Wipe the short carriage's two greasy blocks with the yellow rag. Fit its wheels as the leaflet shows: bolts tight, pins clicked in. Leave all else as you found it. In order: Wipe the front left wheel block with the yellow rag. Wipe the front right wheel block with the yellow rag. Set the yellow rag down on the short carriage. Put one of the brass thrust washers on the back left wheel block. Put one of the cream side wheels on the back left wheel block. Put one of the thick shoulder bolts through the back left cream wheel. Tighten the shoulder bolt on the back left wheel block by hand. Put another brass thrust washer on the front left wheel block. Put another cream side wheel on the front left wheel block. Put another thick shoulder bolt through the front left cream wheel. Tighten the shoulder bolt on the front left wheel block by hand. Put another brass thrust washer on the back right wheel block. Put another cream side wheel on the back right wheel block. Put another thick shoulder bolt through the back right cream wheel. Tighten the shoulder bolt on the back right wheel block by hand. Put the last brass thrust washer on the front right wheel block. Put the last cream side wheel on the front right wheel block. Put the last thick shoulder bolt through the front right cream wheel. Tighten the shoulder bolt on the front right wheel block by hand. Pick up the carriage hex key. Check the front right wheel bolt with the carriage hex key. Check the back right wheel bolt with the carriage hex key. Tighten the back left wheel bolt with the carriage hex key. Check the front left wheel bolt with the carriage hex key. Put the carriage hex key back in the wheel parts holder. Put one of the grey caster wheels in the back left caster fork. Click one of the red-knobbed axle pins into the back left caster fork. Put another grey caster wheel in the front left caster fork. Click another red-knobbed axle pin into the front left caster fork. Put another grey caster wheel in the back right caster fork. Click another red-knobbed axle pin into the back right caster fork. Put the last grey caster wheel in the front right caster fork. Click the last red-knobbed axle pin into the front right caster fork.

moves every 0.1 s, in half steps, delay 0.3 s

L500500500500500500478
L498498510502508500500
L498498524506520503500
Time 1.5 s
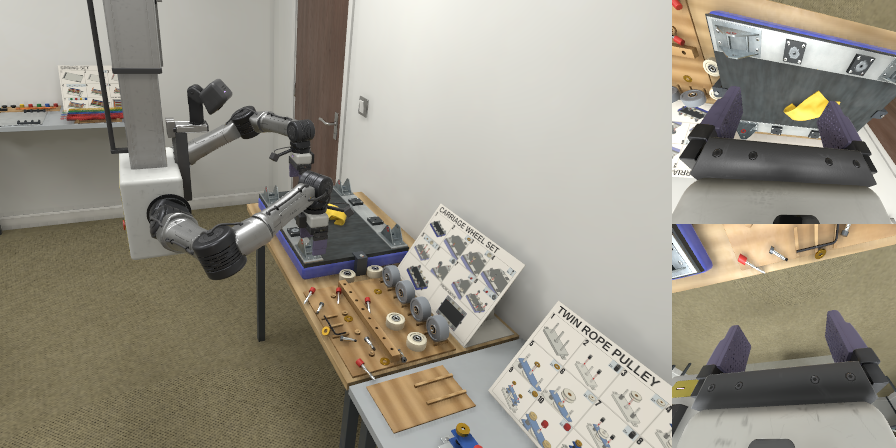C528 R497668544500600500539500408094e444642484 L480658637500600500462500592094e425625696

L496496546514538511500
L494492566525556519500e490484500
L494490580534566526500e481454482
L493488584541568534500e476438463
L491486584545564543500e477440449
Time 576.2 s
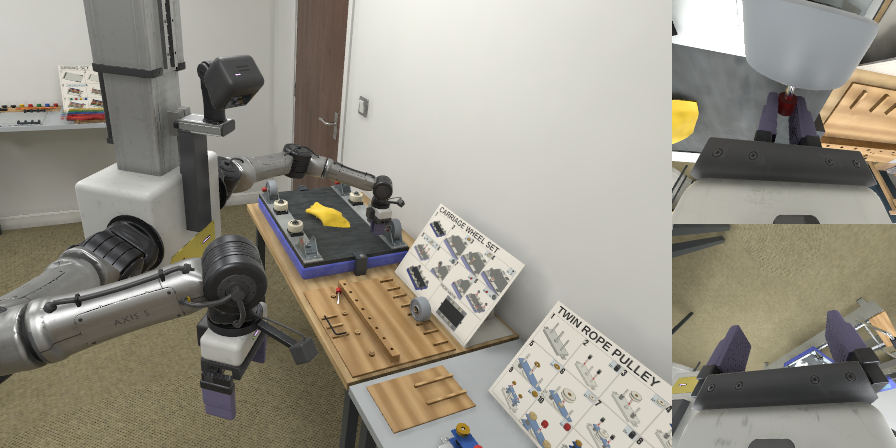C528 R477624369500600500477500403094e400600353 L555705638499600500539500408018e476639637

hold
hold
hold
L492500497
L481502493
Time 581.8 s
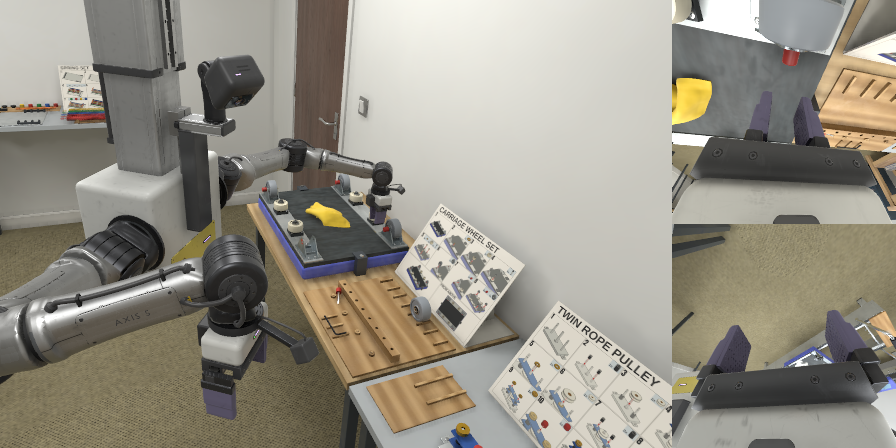C528 R477624369500600500477500403094e400600353 L553692637500600500539500408030e472635639

L526506401497438493500e527504485
L531506384497428491500
L532504378497424491500
L530506375494422491500
L530506375492422490500
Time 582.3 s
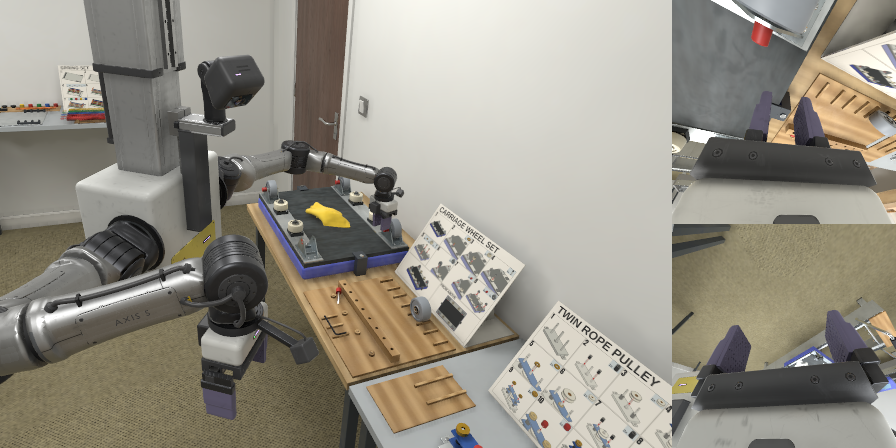C528 R477624369500600500477500403094e400600353 L557693622504600500566498425030e476636637

L532506376491422492500
L532504376491422492500
L533504374489422492500
L533506374488422490500
L532506376488422490500
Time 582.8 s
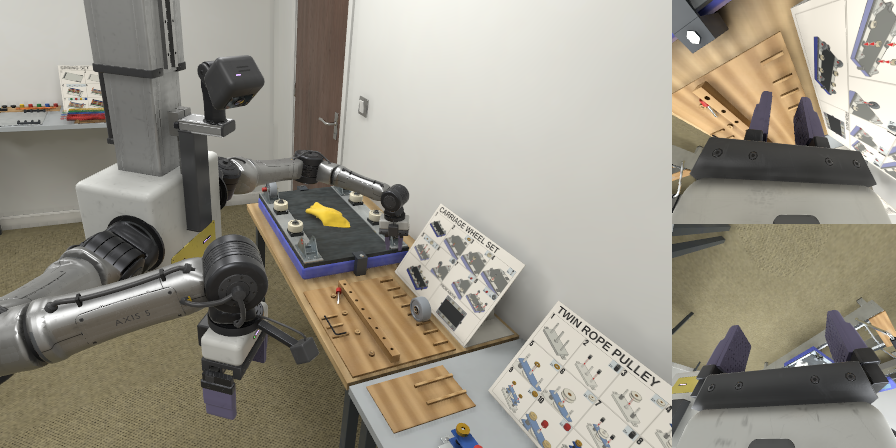C528 R477624369500600500477500403094e400600353 L566694589512599500598488486030e489642627

L532504378485422491500e553520422
L532504376483424491500e552516416
L532504376483424491500
L530506375481424491500
L530506375479424490500
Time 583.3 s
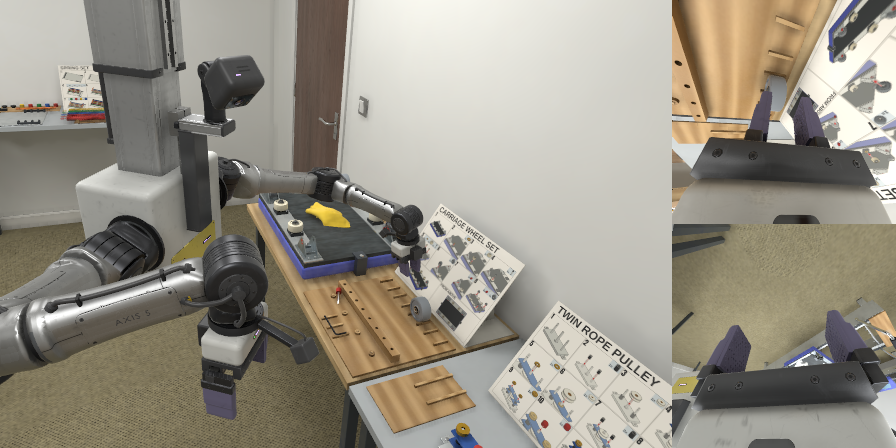C528 R477624369500600500477500403094e400599353 L574696559519598501585483550030e504649608

L529506381481428491500
L528504391481434491500
L523502417485450491500
L513502448491466494500
L506502477494484497500
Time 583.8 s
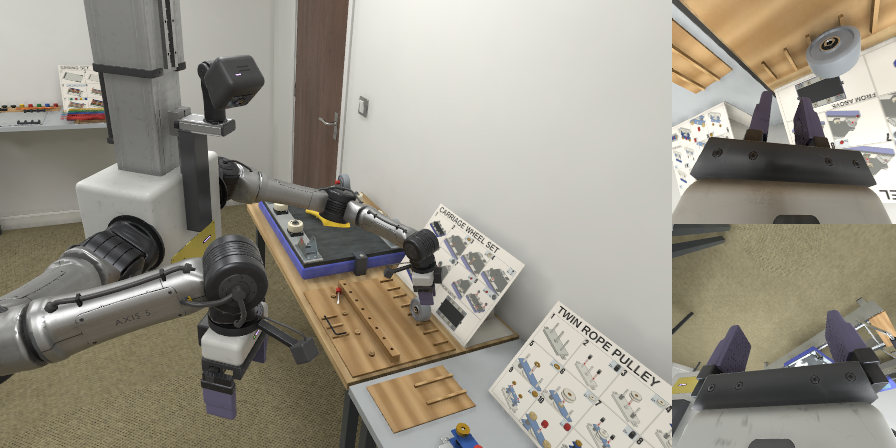C528 R477624369500600500477500403094e400599353 L583697522527596501524492597030e515655581

L503500494498496500500
hold
hold
B500500501
B503496509
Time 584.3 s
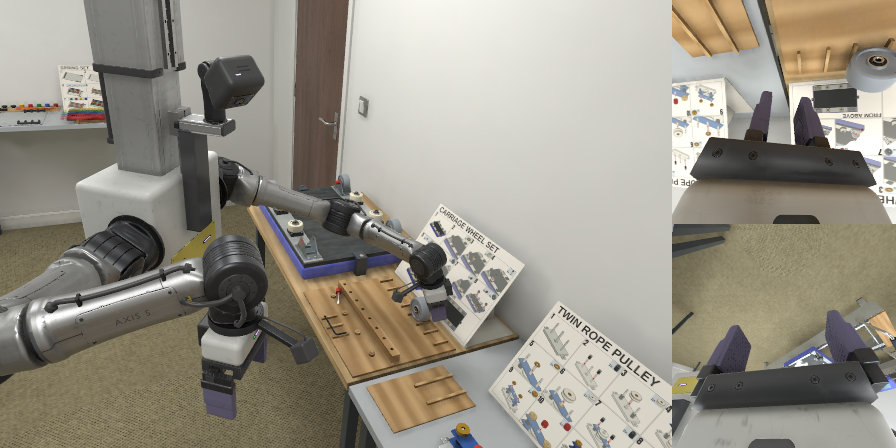C528 R477624369500600500477500403094e400600353 L587698509531595501496500600030e517656568

B509489524
L502500498 B515480541
B518473555
B520468564
B520466567
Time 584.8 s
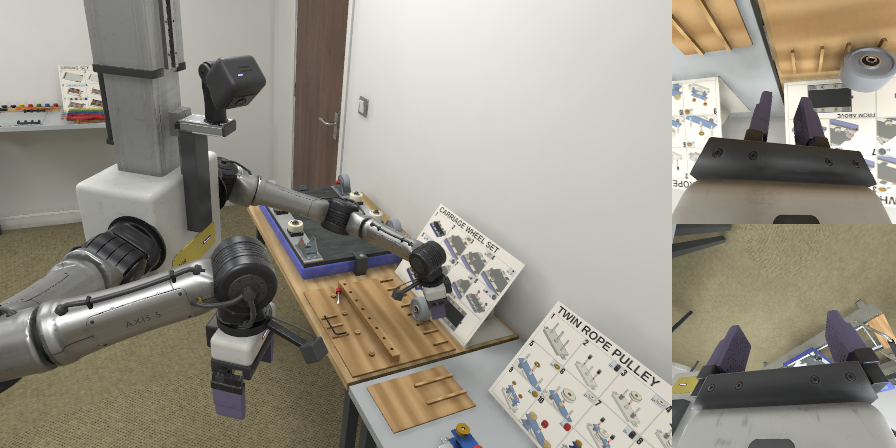C528 R482624369500600500480500402094e406600350 L587698513530595502493500600030e516656569

B518466564
B514468557
B510474546
B506483531
B502493514
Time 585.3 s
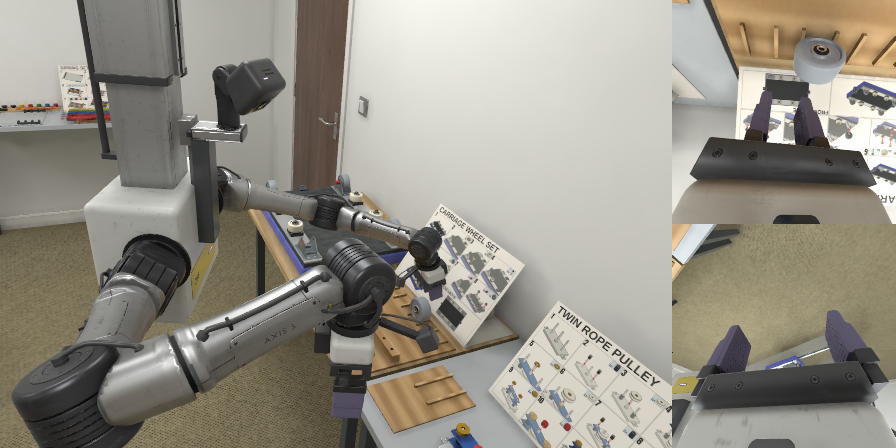C528 R518624372500600500502500400094e448599336 L588698535529595509471500596030e505656574

hold
hold
hold
hold
hold
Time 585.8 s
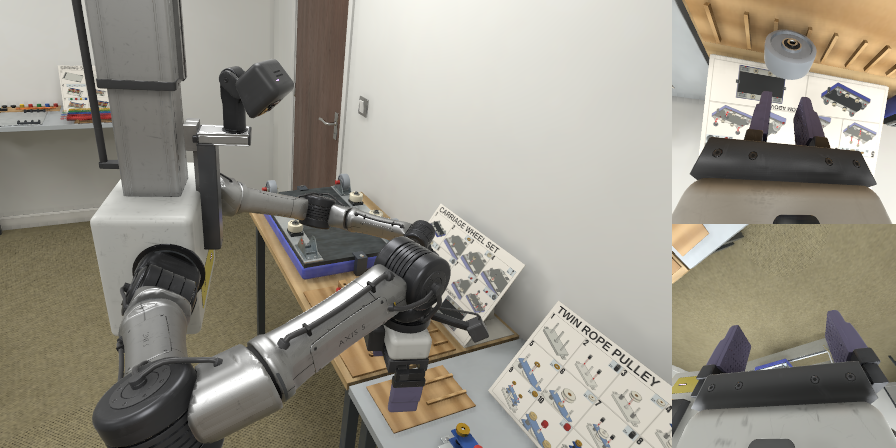C528 R531624375500600500512500401094e465599332 L584698544528595512461500592030e498656575

hold
L500516502500500500540
L500532502500500500540
L498540502500500500540
L498536502500500500540
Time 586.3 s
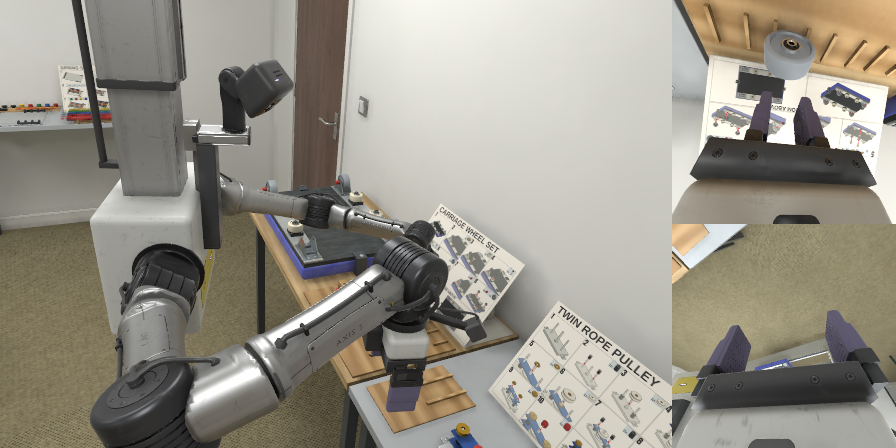C528 R531624375500600500512500401094e465600332 L584698544528595512461500592030e498656575

L500524502500500500540
L502506500500500498535
hold
hold
hold
